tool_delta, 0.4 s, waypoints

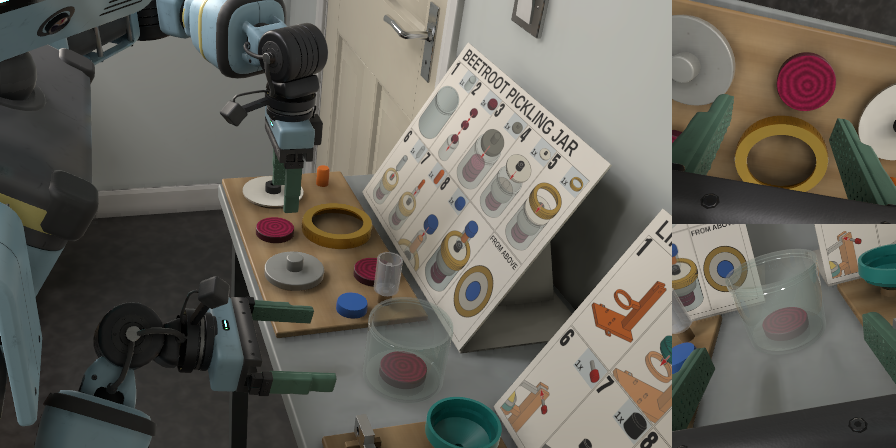R 22 623 756, 96 17 23, 23 1 -97, 110. L -27 593 1069, 0 100 0, -25 0 97, 72. Base. Camera 690, 4 52 86, 100 -8 0

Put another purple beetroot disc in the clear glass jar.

R500500500500500500500 L507522534500500500500 B500500500
